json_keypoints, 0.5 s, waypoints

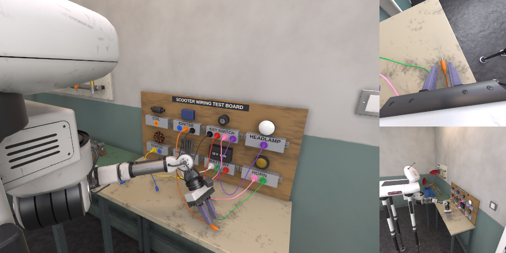R 630 -173 39, -10 -56 -82, -98 18 0, 26. Base. Camera 84 -361 563, 84 44 -30, 47 -88 3
{"arm": {"points": [642.2, -105.7, 137.7, 652.4, -177.5, 39.3, 607.0, -169.2, 39.4]}, "base": [0.0, 0.0, 0.000]}

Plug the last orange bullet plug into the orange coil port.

{"arm": {"points": [642.2, -113.9, 115.4, 651.2, -185.9, 17.1, 606.0, -176.8, 17.1]}, "base": [0.1, 0.0, 0.000]}
